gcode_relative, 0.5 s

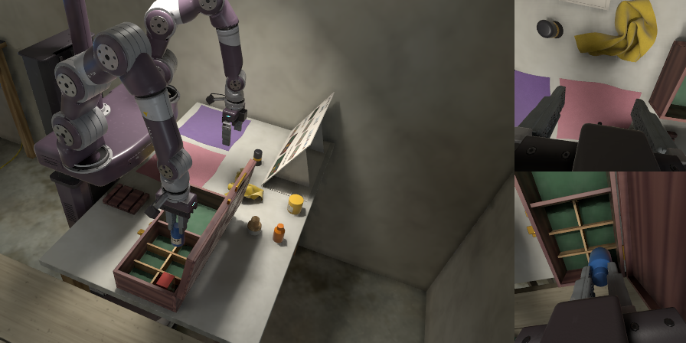R 350 -216 231, 0 0 -100, 100 1 0, 22. L 303 269 211, 1 0 -100, -1 -100 0, 94. Base. Camera 718 -823 1060, -20 73 -66, 93 35 11

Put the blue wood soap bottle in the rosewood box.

T1 G91 G1 X-1.0 Y-0.6 Z-76.5 A0.0 B0.0 C0.0 S16.6
